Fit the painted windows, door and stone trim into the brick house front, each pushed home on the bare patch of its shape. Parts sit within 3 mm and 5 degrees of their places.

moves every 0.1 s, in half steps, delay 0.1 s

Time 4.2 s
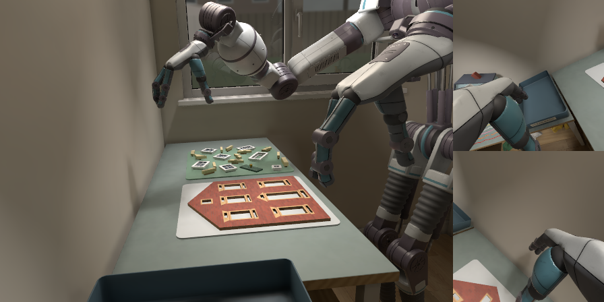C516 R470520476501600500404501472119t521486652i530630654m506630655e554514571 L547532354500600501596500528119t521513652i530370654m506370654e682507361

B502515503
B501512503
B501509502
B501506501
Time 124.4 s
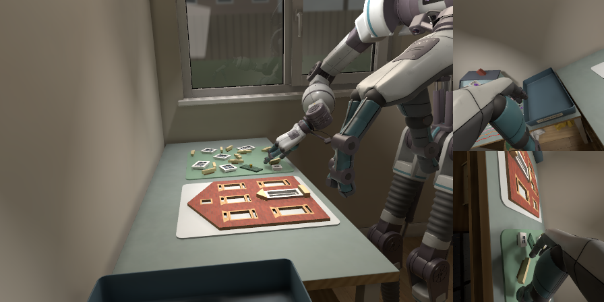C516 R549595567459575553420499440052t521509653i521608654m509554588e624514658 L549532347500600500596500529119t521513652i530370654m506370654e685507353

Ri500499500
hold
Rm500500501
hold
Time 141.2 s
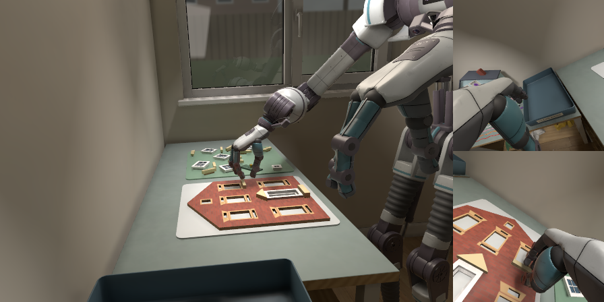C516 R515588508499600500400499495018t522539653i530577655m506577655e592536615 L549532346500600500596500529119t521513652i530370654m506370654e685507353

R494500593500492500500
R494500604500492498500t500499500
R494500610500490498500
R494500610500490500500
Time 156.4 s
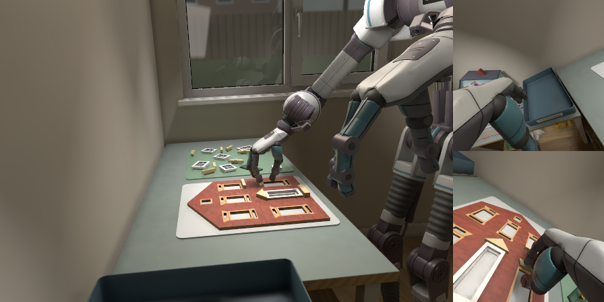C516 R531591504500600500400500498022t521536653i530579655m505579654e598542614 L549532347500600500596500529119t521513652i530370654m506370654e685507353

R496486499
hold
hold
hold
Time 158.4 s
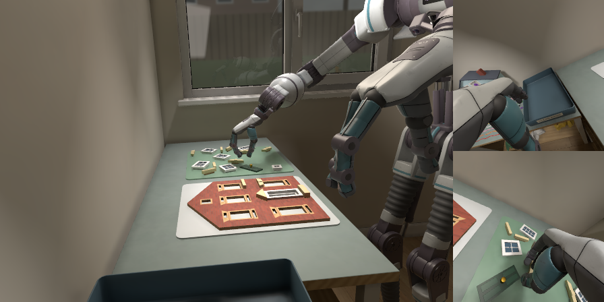C516 R516587570500600499403500525020t522538653i530578654m506578654e610511654 L549532347500600500596500529119t521513652i530370654m506370654e685507353

R472498607500512500500
R475500608500512500500
R477502608500512500500
R474500606500514502500
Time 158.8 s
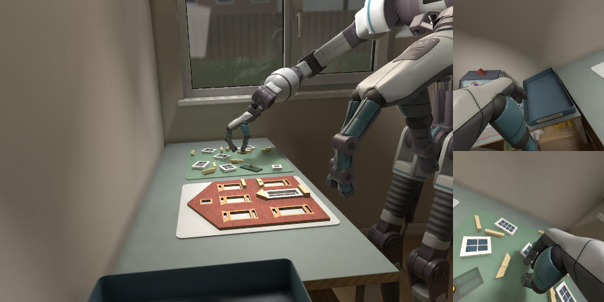C516 R511587592500600499406501533020t522538653i530578654m506578654e613498662 L549532347500600500596500529119t521513652i530370654m506370654e685507353

R473498608500514502500
R475500608500512500500
R475500608502512500500e502450518
R476500604502512500500
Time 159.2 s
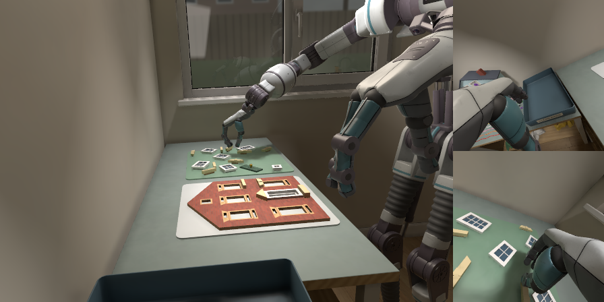C516 R505587614500600499409500541020t522538653i530578654m506578654e615488667 L549532347500600500596500529119t521513652i530370654m506370654e685507353

R479502591500512500500
R482504576500510502500
R488510550
R493512526
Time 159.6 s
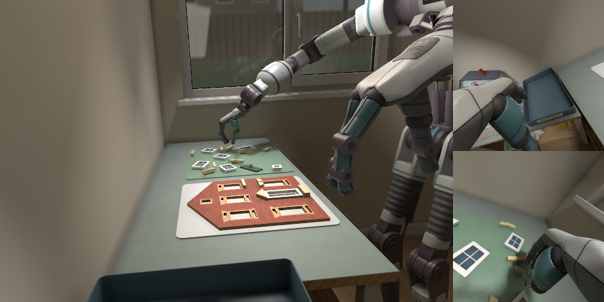C516 R501589632500600499413500548020t522538653i530578654m506578654e616481670 L549532347500600500596500529119t521513652i530370654m506370654e685507353

R498508509500502500500
hold
hold
hold
hold
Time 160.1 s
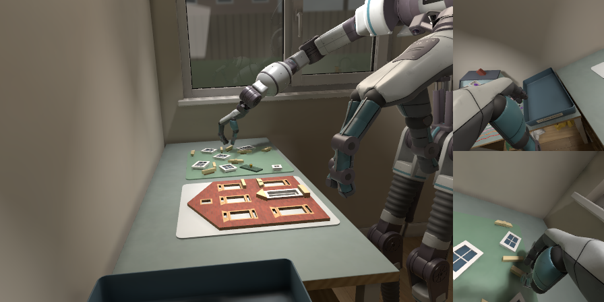C516 R501590634500600499413500549020t522538653i530578654m506578654e616481669 L549532347500600500596500529119t521513652i530370654m506370654e685507353

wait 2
R500506498502500500500
R502514498
R502522498
R500524500t500502500i500499500m500499500
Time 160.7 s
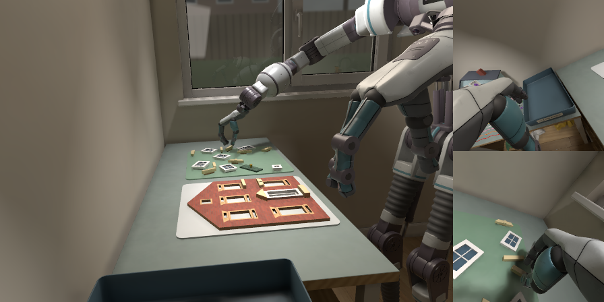C516 R501591633500600500413500549020t522538653i530578654m506578654e616483669 L549532347500600500596500529119t521513652i530370654m506370654e685507353

R500520500t500505500i500496500m500495500
R500514502
R500508500t500504500i500495500m500495500
Rt500504500i500495500m500495500
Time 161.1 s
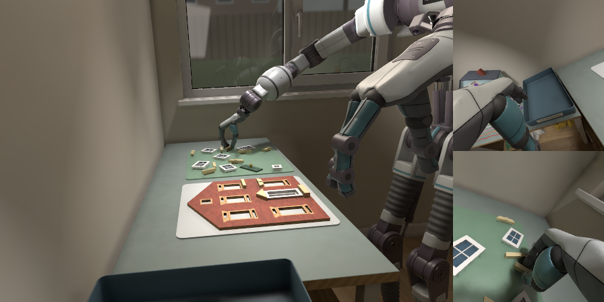C516 R501595633500600500413500549013t522542653i530575654m506574654e616486668 L549532347500600500596500529119t521513652i530370654m506370654e685507353

R500502500t500504500i500495500m500495500
Rt500501500i500499500m500500499
Rt500507497i499496498m500499498
Rt501514495i499492497m500497498
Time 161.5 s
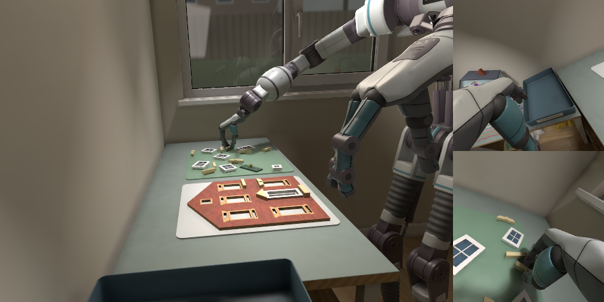C516 R501595633500600500413500549008t522543654i530572655m506571655e616487668 L549532347500600500596500529119t521513652i530370654m506370654e685507353

Rt502518494i499489496m500495498
Rt502516495
Rt502516495m501494498
hold
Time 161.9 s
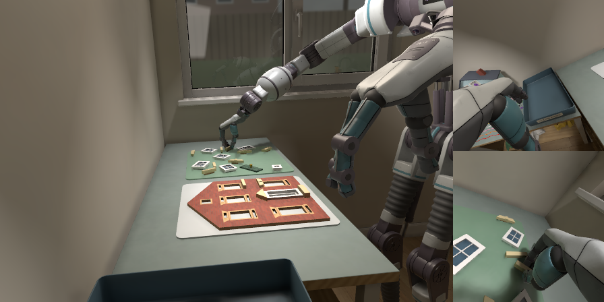C516 R501595633500600500413500549006t521545653i529571654m505572654e616487668 L549532347500600500596500529119t521513652i530370654m506370654e685507353

R500496500
R500482500
R501466496
R509452477500498500500
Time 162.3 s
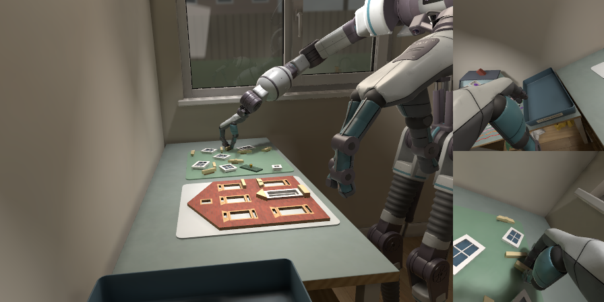C516 R501594633500600500413500549006t522545653i529571654m506571654e616486668 L549532347500600500596500529119t521513652i530370654m506370654e685507353

R520450452500494500500
R532466423500490500500
R540486403502486500500
R546500392500484498500
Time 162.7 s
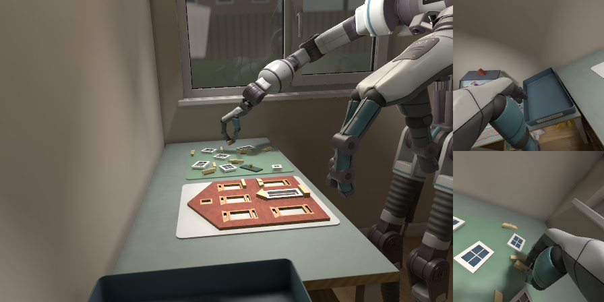C516 R505585625499600500411499546006t522545653i529571654m506571654e616479670 L549532347500600500596500529119t521513652i530370654m506370654e685507353

R545500390500484500500e496528491
R544500392500484500500
R543502390500484500500
R543502390500484500500
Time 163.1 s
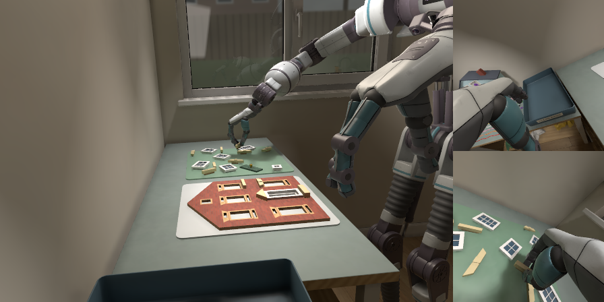C516 R514585602499600501407498536006t522545653i529571654m506571654e615486668 L549532347500600500596500529119t521513652i530370654m506370654e684507353

R545502390498484500500
R546500392498484500500
R546502392500484500500
R543502390500484500500e490566463
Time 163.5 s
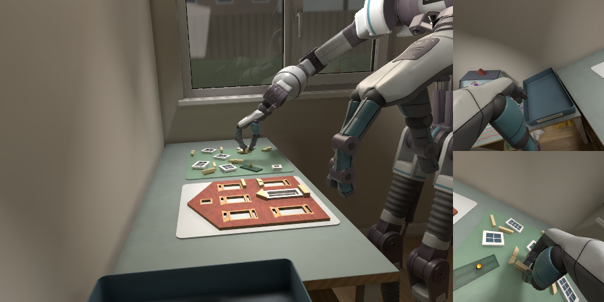C516 R522585580498600501403498525006t522545653i529571654m506571654e615498664 L549532347500600500596500529119t521513652i530370654m506370654e684507353

R543502390500484500500e487566458
R544500392500484500500e488566456
R546500392500484500500e489570449
R546500392498486500500e488570445
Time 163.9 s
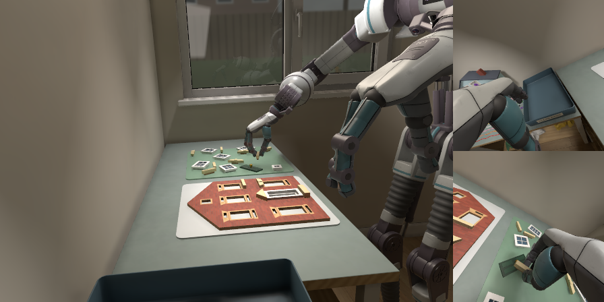C516 R531585558498600501401497514006t522545653i529571654m506571654e613512655 L549532347500600500596500529119t521513652i530370654m506370654e684507353

R543502390498486500500e487570439
R545502390498484500500e488568435
R543500390500484500500e487564431
R544502392500484500500e486562427
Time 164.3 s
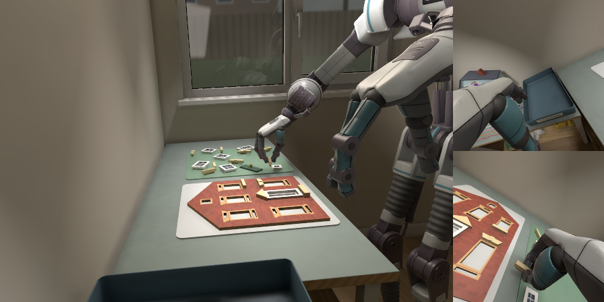C516 R541585532497600500400497502006t522545653i529571654m506571654e610529639 L549532347500600500596500529119t521513652i530370654m506370654e684507353

R542504394500484500500e486558427
R539516409500486500500e492550436
R530522430498490500500e499540449
R518526459498494500500e503524469
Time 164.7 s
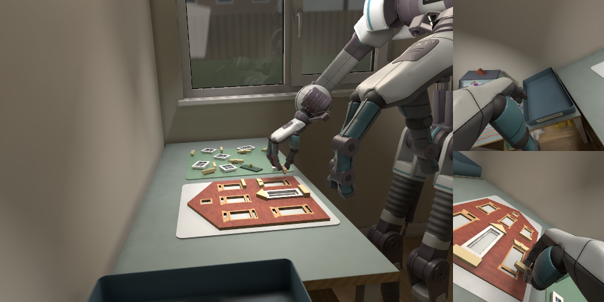C516 R549586514497600500400497493006t522545653i529571654m506571654e608538628 L549532347500600500596500529119t521513652i530370654m506370654e684507353

R508524482
R501514496
hold
hold
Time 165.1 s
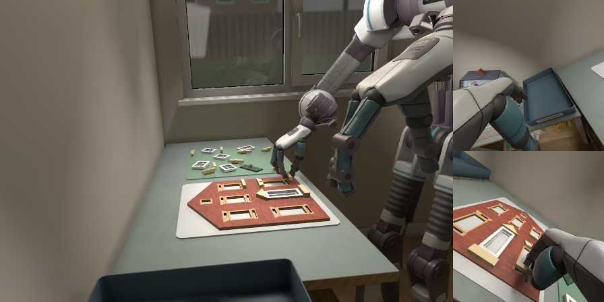C516 R551590508496600500401496490006t522545653i529571654m506571654e608542624 L549532347500600500596500529119t521513652i530370654m506370654e685507353

hold
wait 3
R500502500
R502506500502498502500
R500508500
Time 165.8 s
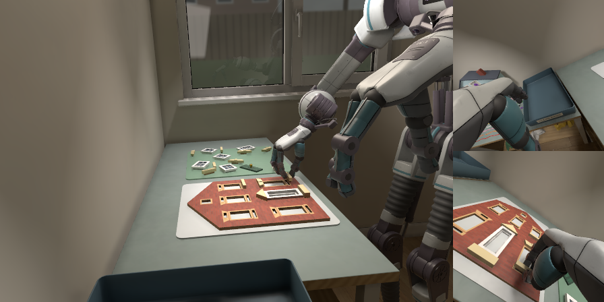C516 R551591508497600499401496490006t522545653i529571654m506571654e609541624 L549532347500600500596500529119t521513652i530370654m506370654e685507353

R498508502
R497506503
R496506501
R496504501
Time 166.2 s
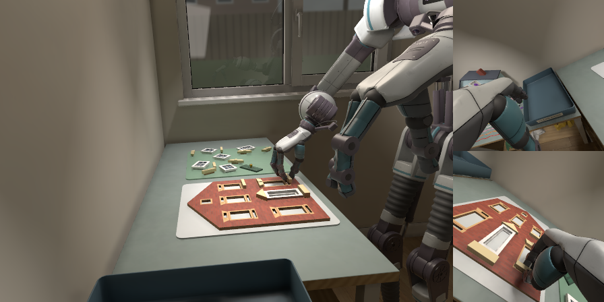C516 R551592509496600501401496489006t522545653i529571654m506571654e609542624 L549532347500600500596500529119t521513652i530370654m506370654e685507353

R496504501
R496506501
R498506500
R500508500
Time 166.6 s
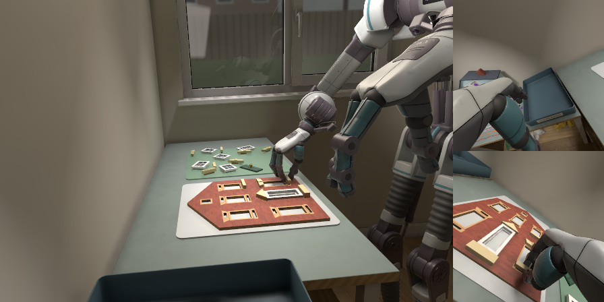C516 R550593509496600500401496489006t522545653i529571654m506571654e609542624 L549532347500600500596500529119t521513652i530370654m506370654e685507353

R500506500
R500506500
hold
R500500500
R498498500
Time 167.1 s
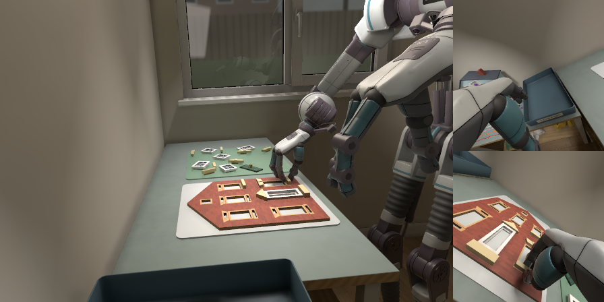C516 R550594509496600500401496489006t522545653i529571654m506571654e609542624 L549532347500600500596500529119t521513652i530370654m506370654e685507353

hold
hold
hold
hold
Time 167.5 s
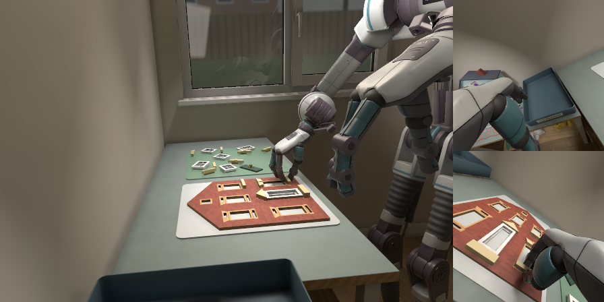C516 R550594509496600500401496489006t522545653i529571654m506571654e609542624 L549532347500600500596500529119t521513652i530370654m506370654e685507353

R500498500t501514495i500490496m500495498
R500496500t500506498i500495498m500498499
Rt500499500i500501500m500501500
hold
